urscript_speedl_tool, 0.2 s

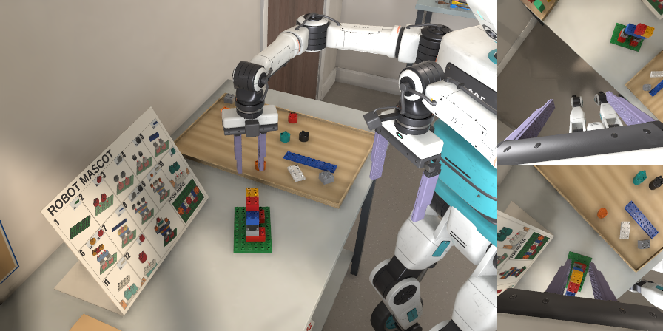R 1 857 1064, 0 100 0, 99 0 16, 44. L 297 724 811, 0 100 0, -42 0 91, 128. Base. Camera 1001, 0 63 78, 100 0 0

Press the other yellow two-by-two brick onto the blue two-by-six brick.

speedl(in_tool([0.239, 0.018, -0.011, 0.01, 0.00, -0.50]), a=5) # right
rq_move(168) # right
speedl(in_tool([0.000, 0.000, 0.000, 0.00, 0.00, 0.00]), a=5) # left
rq_move(0) # left
set_base([0.000, 0.000, 0.00])
